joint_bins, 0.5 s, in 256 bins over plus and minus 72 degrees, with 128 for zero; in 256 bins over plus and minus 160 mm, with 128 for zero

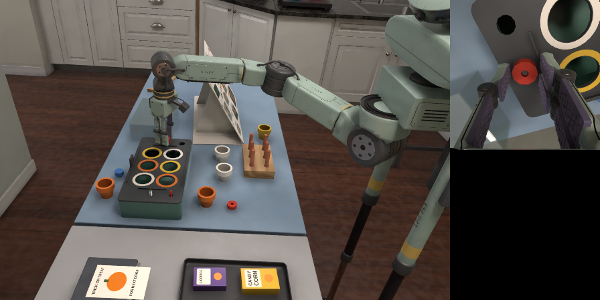R joints 54 98 -87 68 -84 96 -143, 819 -210 91, 0 0 -100, 38 93 0, 35. Torso joints 603. Base. Camera 636 782 710, -1 -83 -55, -100 -2 5

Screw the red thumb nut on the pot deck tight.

128 129 127 128 129 127 165 42 128 128 128 128
